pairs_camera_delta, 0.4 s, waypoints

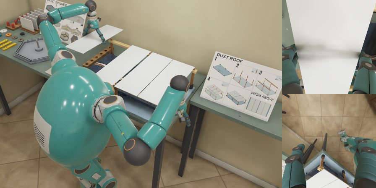R 137 142 1167, -3 76 65, -96 16 -24, 126, tips 0 -75 146, 12 74 147, -12 74 147. L -318 -374 1853, -1 76 65, 85 35 -40, 126, tips 0 83 140, 12 -83 140, -12 -83 140. Base. Camera 2000, 3 -76 -65

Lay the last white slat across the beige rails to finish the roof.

R: position x=+0 y=+0 z=+0 index index_x=+0 index_y=+0 index_z=+0 middle middle_x=+0 middle_y=-1 middle_z=+0 | L: position x=+42 y=+63 z=-69 rotation rx=-1.7 ry=+1.4 rz=-1.8 grip=-1 thumb thumb_x=+0 thumb_y=-18 thumb_z=+7 index index_x=+0 index_y=+14 index_z=+6 middle middle_x=+0 middle_y=+12 middle_z=+5 | base forward=+0 left=+0 turn_left=+0.0
